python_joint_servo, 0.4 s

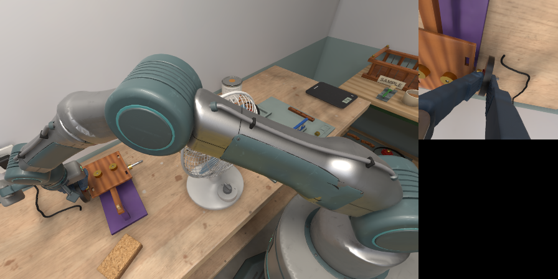R joints -32 59 65 -27 43 66, 720 347 93, 39 -11 -91, 27 96 0, 11. Torso joints 273. Base. Camera 135 322 658, 49 -52 -70, -75 -66 -4
arm.servo_j([-0.563, 1.025, 1.141, -0.464, 0.742, 1.145])
arm.gripper.move(0.011)
torso.move(0.273)
base.move(0.000, 0.000, 0.000)

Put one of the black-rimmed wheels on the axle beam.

arm.servo_j([-0.563, 1.021, 1.141, -0.462, 0.745, 1.143])
arm.gripper.move(0.022)
